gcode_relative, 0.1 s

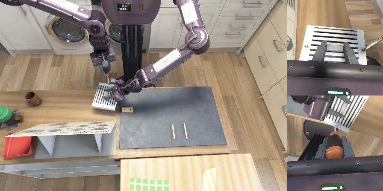R 334 -142 244, 0 0 -100, 32 -95 0, 29. L 400 -155 103, -16 -76 -63, -98 21 0, 39. Base. Camera 916 -11 1000, -48 6 -87, 6 100 4

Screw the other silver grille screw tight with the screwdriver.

T1 G91 G1 X0.0 Y0.6 Z0.0 A0.0 B0.0 C11.2 S0.2
T2 G91 G1 X0.0 Y0.0 Z0.0 A0.0 B0.0 C0.0 S29.6
